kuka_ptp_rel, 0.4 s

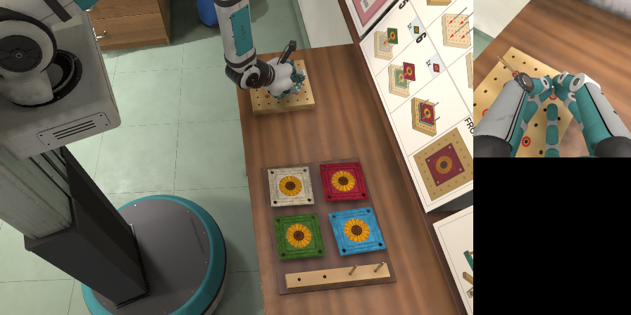R joints -6 68 108 -10 -46 146, 654 93 887, 74 20 -65, -36 -69 -62, 25, tips 0 -12 146, 13 -4 147, 7 8 148, -23 31 147, -9 -2 148. Torso joints 888. Camera 242 -611 1755, 14 51 -85, 93 -37 -6

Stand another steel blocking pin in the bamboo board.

PTP_REL {A1 0.12, A2 1.03, A3 -0.78, A4 -0.08, A5 -0.25, A6 -0.05}
GRIP(21.8)
